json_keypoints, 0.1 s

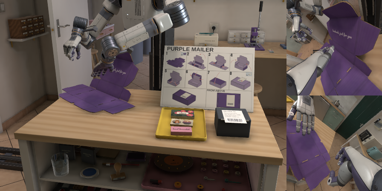R 508 -79 159, 7 4 -100, 87 48 8, 26, tips 16 19 106, 16 75 107, 6 44 75, -10 40 66, -22 39 60. L 512 217 97, 1 2 -100, 30 95 2, 30, tips 55 -104 74, 27 -143 97, 4 -153 101, -18 -145 98, -39 -120 89. Base. Camera 1339 1342 541, -64 -68 -34, -72 69 -1
{"right": {"points": [499.0, -83.8, 278.9, 487.7, -89.9, 157.4, 527.5, -68.0, 161.1], "thumb": [16.3, 18.6, 106.1], "index": [16.3, 74.8, 107.2], "middle": [5.8, 43.7, 74.7], "ring": [-9.9, 39.9, 66.0], "little": [-21.7, 38.6, 59.8]}, "left": {"points": [511.4, 215.3, 217.2, 519.6, 240.9, 97.7, 504.8, 193.6, 96.8], "thumb": [55.2, -103.8, 74.1], "index": [26.8, -143.4, 96.9], "middle": [4.2, -153.3, 101.4], "ring": [-17.6, -145.0, 97.6], "little": [-39.3, -120.1, 88.7]}, "base": [0.0, 0.0, 0.000]}

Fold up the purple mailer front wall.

{"right": {"points": [496.3, -81.9, 280.4, 485.2, -88.2, 158.9, 525.2, -66.2, 162.8], "thumb": [16.9, 18.5, 106.1], "index": [16.2, 74.9, 107.2], "middle": [5.9, 43.7, 74.8], "ring": [-9.8, 39.9, 65.7], "little": [-21.4, 38.6, 59.7]}, "left": {"points": [509.0, 217.0, 218.1, 517.4, 242.5, 98.5, 502.6, 195.2, 97.7], "thumb": [55.3, -103.8, 74.1], "index": [26.8, -143.3, 97.6], "middle": [4.2, -153.8, 101.0], "ring": [-17.5, -145.0, 97.6], "little": [-39.9, -122.6, 85.3]}, "base": [3.2, -4.8, 0.012]}
